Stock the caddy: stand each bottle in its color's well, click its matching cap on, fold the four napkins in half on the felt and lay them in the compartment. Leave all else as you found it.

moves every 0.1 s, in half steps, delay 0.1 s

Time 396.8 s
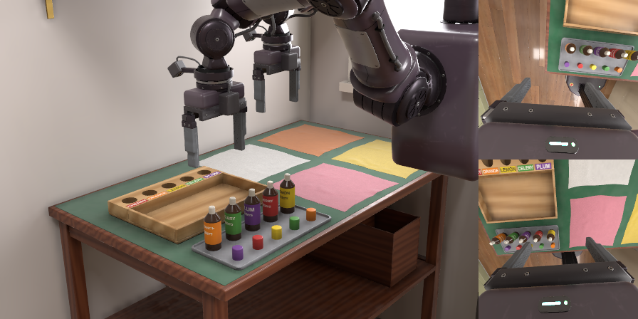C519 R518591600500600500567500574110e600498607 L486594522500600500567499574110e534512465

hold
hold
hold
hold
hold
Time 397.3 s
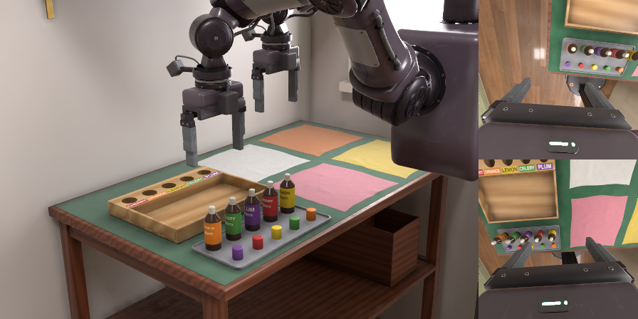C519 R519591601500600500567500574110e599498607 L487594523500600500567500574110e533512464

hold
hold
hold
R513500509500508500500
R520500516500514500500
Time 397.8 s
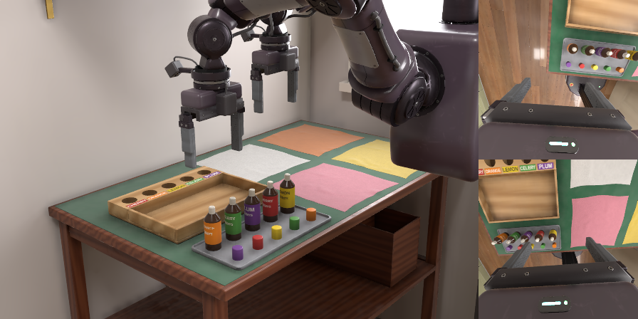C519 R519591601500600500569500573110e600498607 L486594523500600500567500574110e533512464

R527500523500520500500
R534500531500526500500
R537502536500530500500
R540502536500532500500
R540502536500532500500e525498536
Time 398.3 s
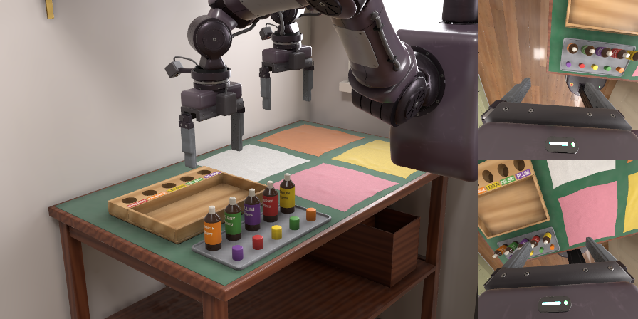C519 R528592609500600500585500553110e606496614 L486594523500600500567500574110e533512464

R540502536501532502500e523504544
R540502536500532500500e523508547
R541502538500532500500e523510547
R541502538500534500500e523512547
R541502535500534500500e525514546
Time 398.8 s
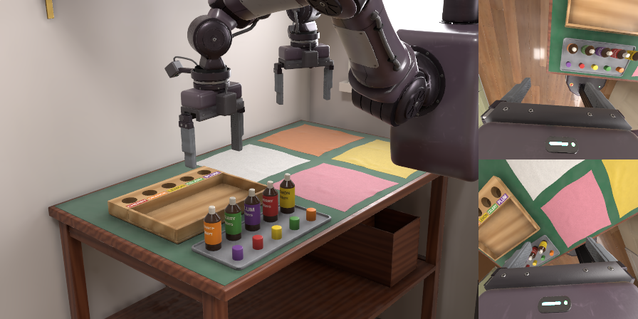C519 R538593620500600500597500523110e615498628 L486594523500600500567500574110e533512464

R541502535502532499500e525518546
R540502536502532499500e523520544
R538502537500532500500e525520543
R541502538500532500500e528522544
R541502538500532500500e529526541
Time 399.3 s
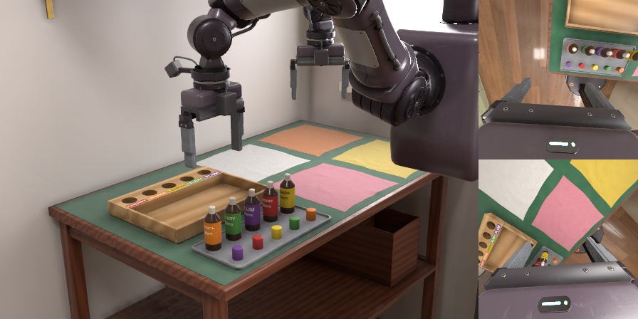C519 R548593630500600500600500492110e623503641 L486594523500600500567500574110e533512464

R540502536500532500500e529528538
R540502536500532500500
R540502536500532500500
R540502536502532499500
R540502536502532499500
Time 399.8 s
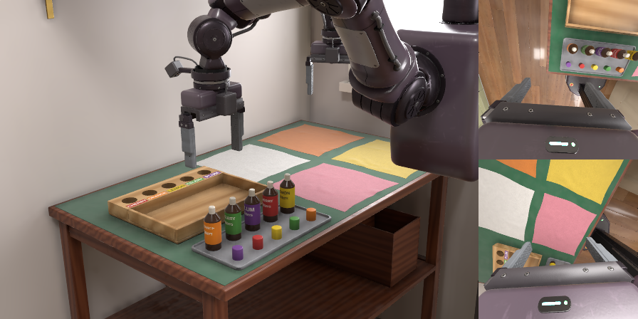C519 R559594641500600500592500461110e634509648 L486594523500600500567500574110e533512464

R540502536500532500500
R540502536500532500500
R535502532500528500500
R529502527500522500500
R521500518500516500500
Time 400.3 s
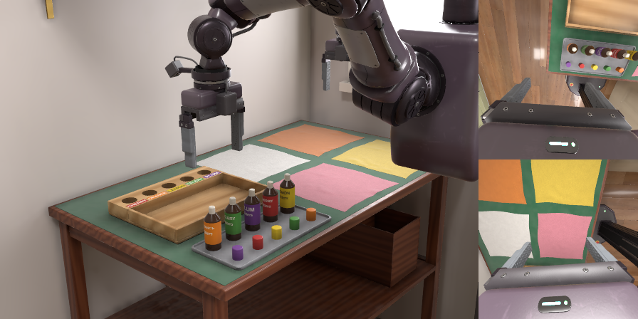C519 R568595650500600500578500438110e643512652 L486594523500600500567500574110e533512464

R515500512500512500500
hold
hold
hold
hold
R504498500
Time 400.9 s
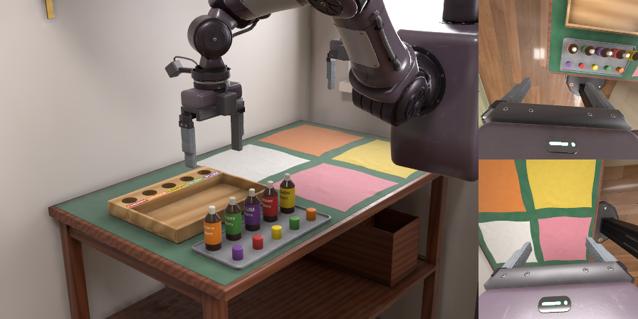C519 R570595652500600500575500434110e645513652 L486594523500600500567500574110e533512464

hold
R503498498
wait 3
R503494501 L502494499
R503482501e496478498 L502482499e497482502
R503468501e496462498 L502468499e495466503
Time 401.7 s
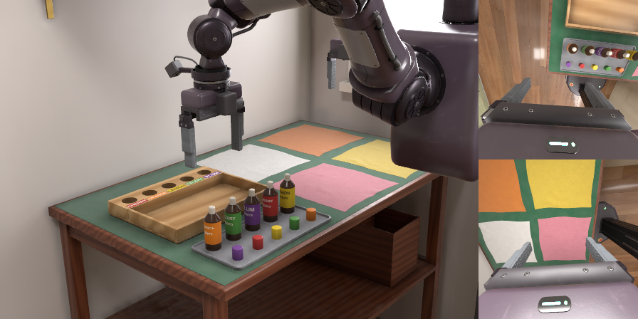C519 R570594651500600500575500434110e645511652 L486593523500600500567500574110e533510464

R503464498e496460500 L503464498e495462503
R503472498e496472500 L504472500e497472502
Re496486500 L503486501e497486502
hold
hold
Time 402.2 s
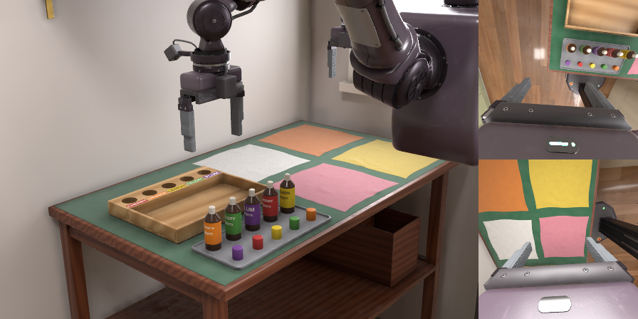C519 R570588651500600500575500434110e645505652 L486587523500600500567500574110e533504464

hold
hold
hold
hold
L503500501502500499500
L503504501506500498500
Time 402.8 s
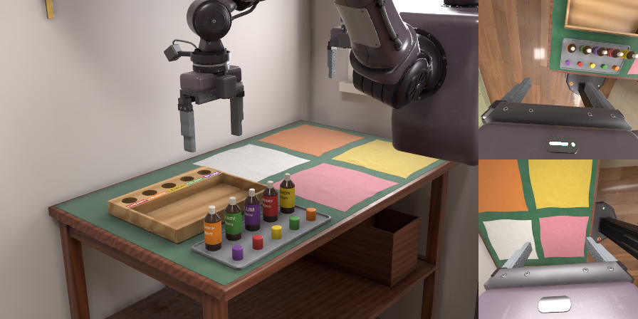C519 R570588651500600500575500434110e645505652 L486587523500600500567500574110e533504464

L503508501511500498500
L504512502512500497500e490530478
L506514506515500493500e487538475
L508518512517502494500e486544474
L509520518519504493500e484550472
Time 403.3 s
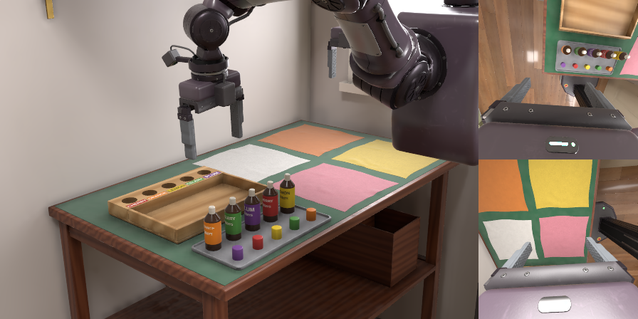C519 R570588651500600500575500434110e645505652 L487590524505599512567488573110e532514457

L511522524522506490500e481556474
L514526534523508492500e477564475
L518526543525510491500e471570481
L522526553525514491500e466574488
L528524563525518491500e460576497
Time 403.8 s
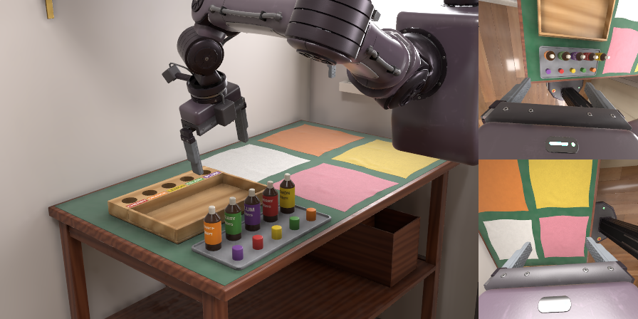C519 R570588651500600500575500434110e645505652 L490597533515593533570467563110e525532451

L535522573525522491500e454578506
L539518580525526491500e448576519
L545512585523530495500e444570531
L550506589522534498500e441558542
L558504591519536500500e442552554
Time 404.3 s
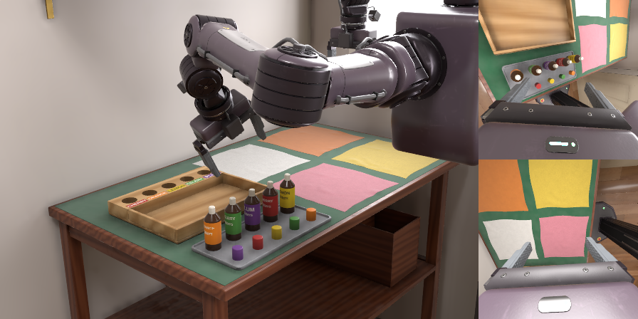C519 R570588651500600500575500434110e645505652 L500603555532582547580450534110e511551457

L565500587515538502500e438542563
L569496582513542506500e440524574
L568496573511542510500e443510579
L567498564509542513500e450494582
L565500553504542517500e457478589
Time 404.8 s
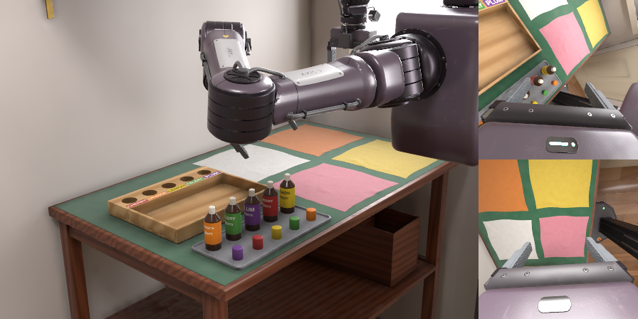C519 R570588651500600500575500434110e645505652 L518603578546578542587452494110e495556477

L558502543501542521500e463466590
L549506533498540523500e470458588
L540510522496536524500e482448580
L530512514496534527500e491442575
L519512507494530528500e499442572
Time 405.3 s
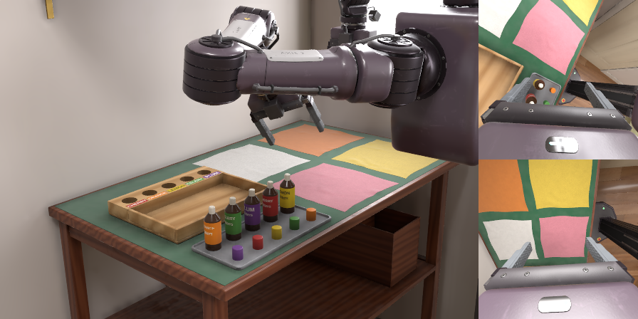C519 R570588652500600500575500434110e645505652 L531605588541588523587470460110e489543500

L507514500492526529500e506436562
L498514497492524529500e514434555
L490512495491522527500e516442551
L484508494491518527500e517450546
L479506492492514524500e522450538
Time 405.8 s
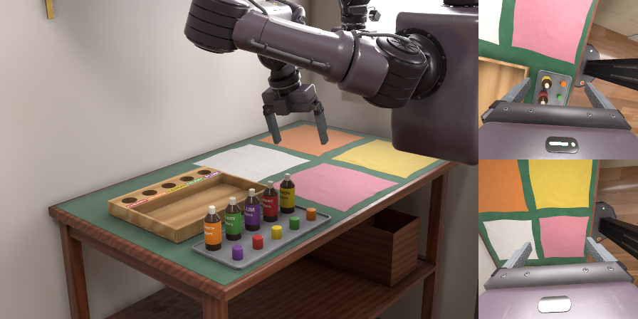C519 R570588652500600500575500434110e645505652 L531609588520598508580488441110e492527515

L477504491492512521500e523452528
L479502492495510518500e521462525
L483500492495506515500e517472520
L486498492496504512500e512480516
L490498495498504508500e509488511
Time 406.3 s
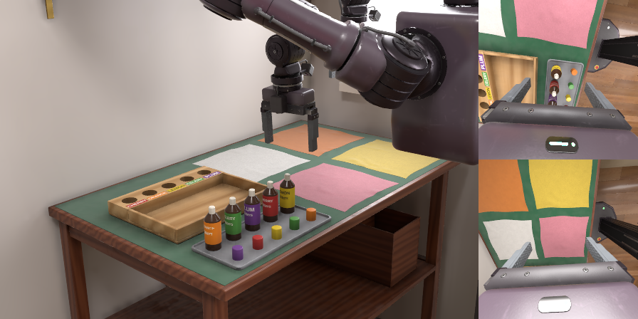C519 R570588652500600500575500434110e645505652 L525610586503600501575499434110e497517520

hold
hold
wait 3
L502498496
hold
hold
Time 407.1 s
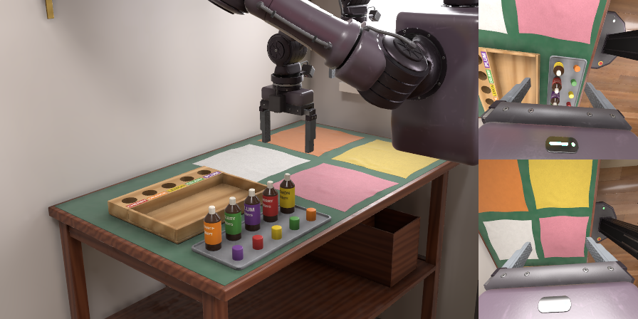C519 R570588652500600500575500434110e645505652 L524610586500600500574500433110e498516520

L501512497500500500489
L501526497500500500471
L501538497
L501548497500500500460
L501554497498500501460
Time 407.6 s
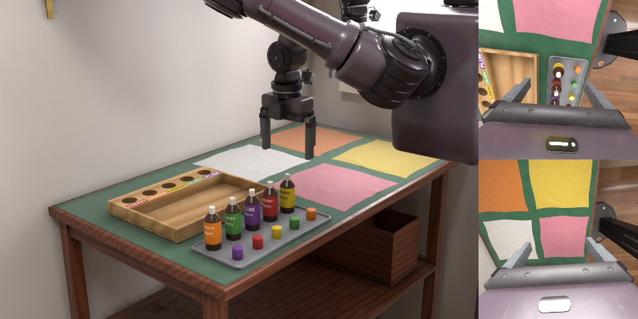C519 R570588652500600500575500434110e645505652 L524617586500600500574500433102e496520523

L501558497500500500461e493524526
L501558497
L501556497501500502488
L502550496
L502540499
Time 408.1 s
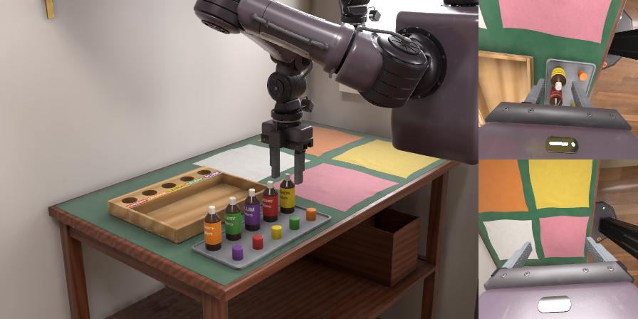C519 R570588652500600500575500434110e645505652 L524633585500600499574500433054e494528529

L502528499
L501518497
L501508497
hold
hold
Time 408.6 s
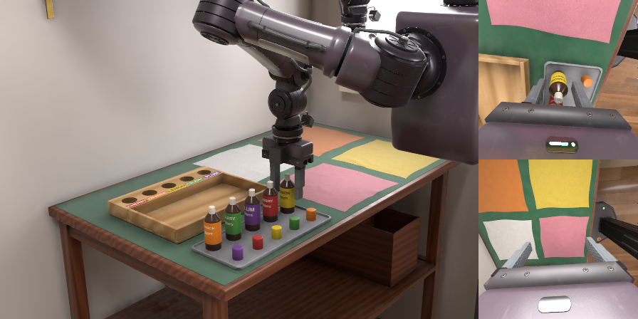C519 R570588652500600500575500434110e645505652 L524639586500600500575500433054e493530531

L502500499500500500460
L502500499500500500460
L501498497500500500460
L501498497
L501498497500500500460
L502500499500500500490
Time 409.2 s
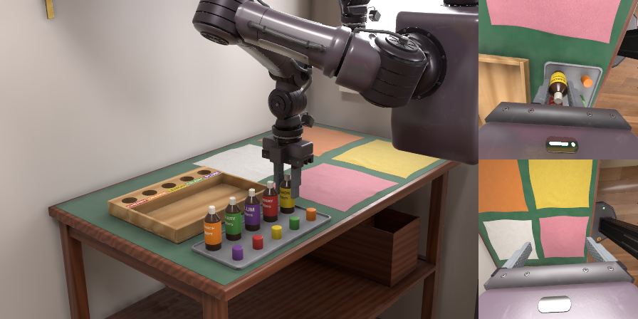C519 R570588652500600500575500434110e645505652 L524639586500600500574500433033e493530531

L502500499500500500490
L502500499500500500490
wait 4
L501482497
L501464497e506478487
L500446500e508468483
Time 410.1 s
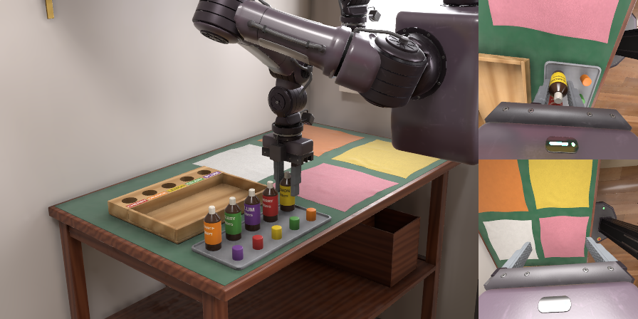C519 R570588652500600500575500434110e645505652 L524635585500600500575500433033e494528529

L495438503e507468481
L475450516e507476488
L454468532e506488501
L440484540e504498514
L436494541e503502519
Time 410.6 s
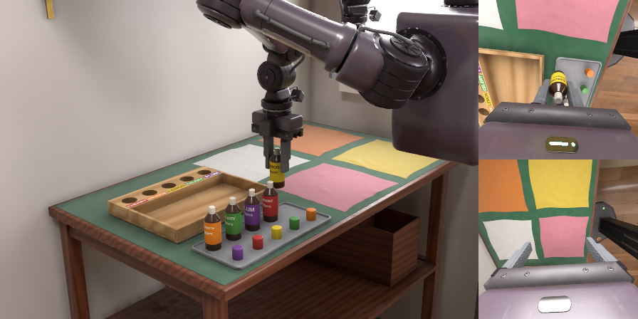C519 R570588652500600500575500434110e645505652 L515624592500600499574500433033e496523528

L433498536e502504518
L430496528e502504515
L426496518e501506513
L427498511
L424500508e492522505
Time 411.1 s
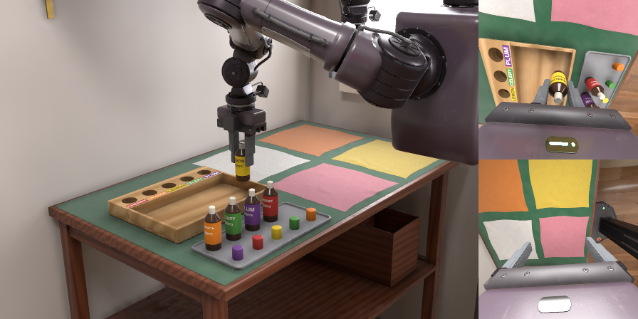C519 R570588652500600500575500434110e645505652 L495624599500600499574499433033e496524531

L423500506
L424500503
L424498503
L424498503
L426498507e500526526
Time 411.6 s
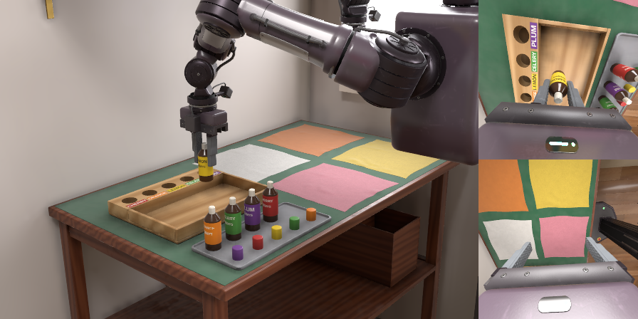C519 R570588652500600500575500434110e645505652 L473625601500600499574499433033e495528534

L427502516e504536543
L431510522e513538561
L447512529e521532567
L462510529
L475506523
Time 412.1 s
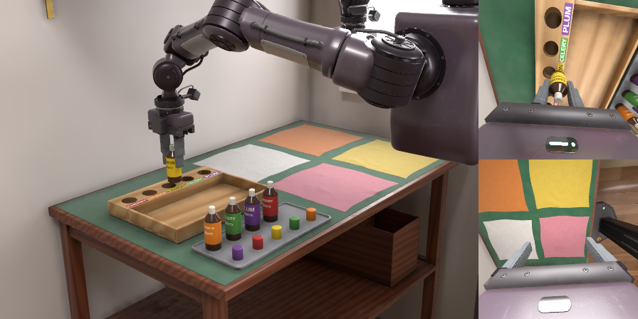C519 R570588652500600500575500434110e645505652 L456627608500600499574499433033e498537548

L484504515
hold
hold
R501498497
hold
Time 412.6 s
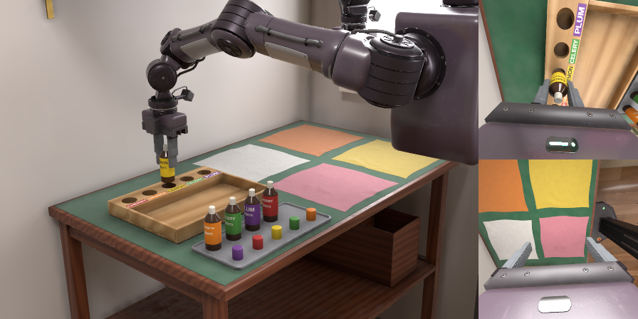C519 R570588652500600500575500434110e645505652 L453628611500600499574500433033e500540553

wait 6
L504500495
L504502495
L502504496
L502508496e500522507
L504510495
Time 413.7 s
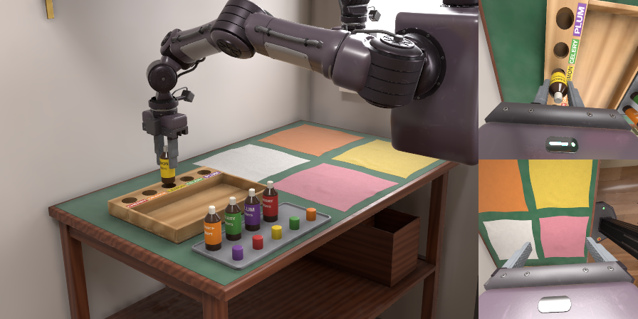C519 R570588652500600500575500434110e645505652 L453629610500600499574500433033e500541552

L503510493
L502508496
L502508496
L503510498
L502510496
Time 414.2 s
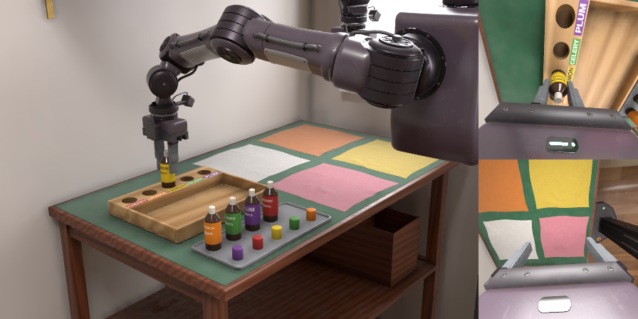C519 R570588652500600500575500434110e645505652 L453632610500600499574500433033e500543553

L504510495
L502510496
L503508498
L503508498
L502510496
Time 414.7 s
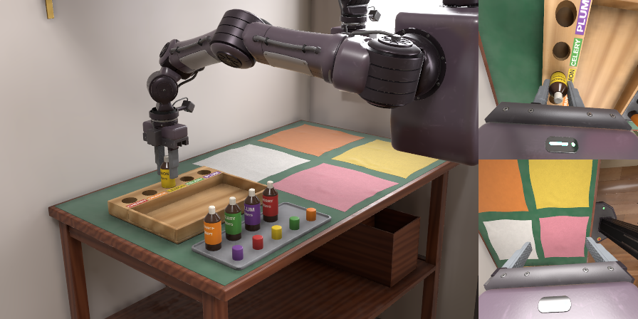C519 R570588652500600500575500434110e645505652 L453635610500600499574500433033e500545553

L502510496
L504510495
L504508495
L502506496
L502506496
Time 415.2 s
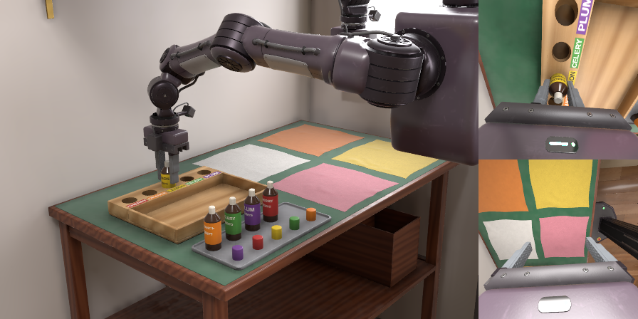C519 R570588652500600500575500434110e645505652 L453638610500600499574500433033e500547553

L502508496e504520510
L501498497e506508510
hold
hold
hold
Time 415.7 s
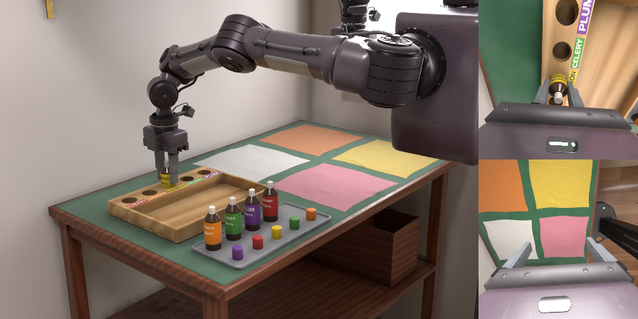C519 R570588652500600500575500434110e645505652 L453638610500600499574500433033e500547553

hold
hold
L505500497502500499521
hold
hold
